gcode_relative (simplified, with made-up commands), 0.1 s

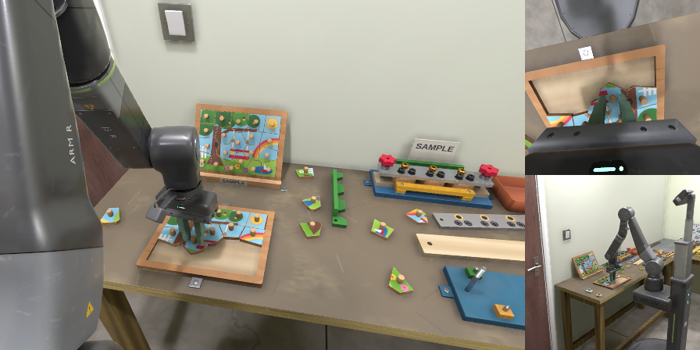R 431 23 839, 0 0 -100, 10 100 0, 23. Base. Camera 27 -186 1331, 79 12 -60, 16 -99 2

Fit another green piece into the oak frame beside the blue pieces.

G91 G1 X-2.1 Y4.3 Z6.1
